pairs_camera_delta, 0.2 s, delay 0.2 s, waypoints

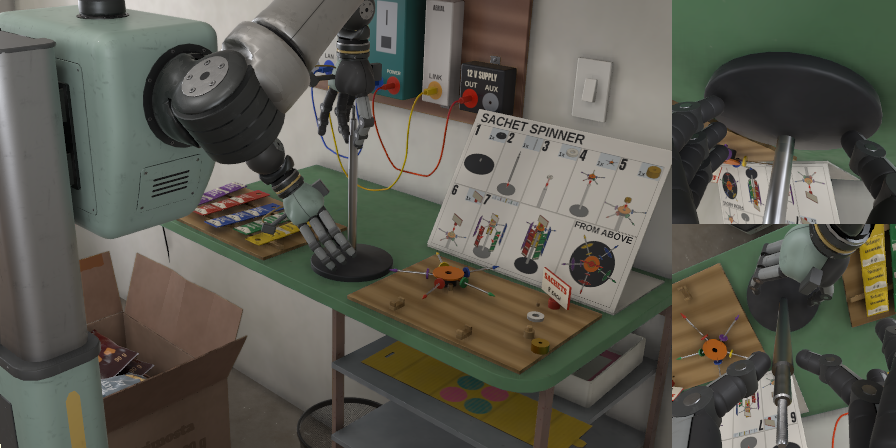R 31 -162 1547, 0 93 37, -49 -33 81, 20, tips 0 -20 145, 23 79 145, 0 17 146, -23 79 145. L 6 46 1627, 60 76 23, -2 -27 96, 95, tips 0 57 145, 23 -55 146, 0 -55 147, -23 -55 147. Base. Camera 682, 0 -93 -37

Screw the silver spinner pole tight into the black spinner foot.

R: position x=+0 y=+1 z=+0 rotation rx=+0.1 ry=-49.1 rz=-19.6 grip=+2 thumb thumb_x=+0 thumb_y=+0 thumb_z=+0 index index_x=+0 index_y=+21 index_z=-14 middle middle_x=+0 middle_y=+2 middle_z=+0 ring ring_x=+0 ring_y=+21 ring_z=-14 | L: position x=-1 y=+6 z=+2 rotation rx=-1.6 ry=+0.6 rz=+0.7 grip=+1 thumb thumb_x=+0 thumb_y=-1 thumb_z=+1 index index_x=+0 index_y=+0 index_z=+1 middle middle_x=+0 middle_y=-1 middle_z=+0 ring ring_x=+0 ring_y=-1 ring_z=+0 | base forward=+0 left=+0 turn_left=+0.0
